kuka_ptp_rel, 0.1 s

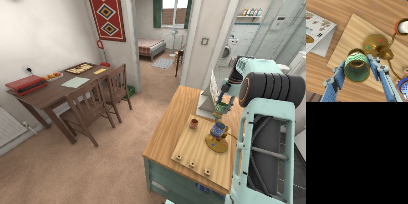R joints -5 47 -9 56 6 80 47, 656 -4 1039, -3 -2 -100, -77 -64 3, 56. Torso joints 361. Base. Camera -2 171 1509, 71 33 -63, 42 -91 0

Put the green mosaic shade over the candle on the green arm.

PTP_REL {A1 -0.02, A2 0.26, A3 0.02, A4 -0.14, A5 0.02, A6 -0.11, A7 0.05}
GRIP(50.6)
